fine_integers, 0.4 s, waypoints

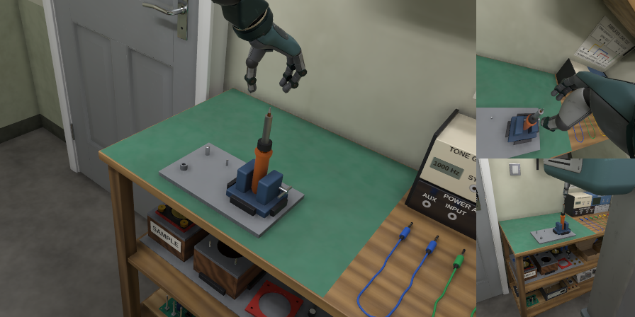R 655 -129 299, 8 15 -99, 89 -45 1, 50, tips 15 14 124, 24 80 125, 6 79 125. Camera 69 -586 650, 61 54 -58, 70 -71 9
65533,-12920,29868,-26011,-15937,-2279,5020,1459,1435,12424,2375,7969,12537,642,7942,12524

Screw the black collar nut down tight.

61623,-12038,32829,-25006,-18815,-348,5014,1460,1463,12422,2356,8023,12541,651,8008,12541
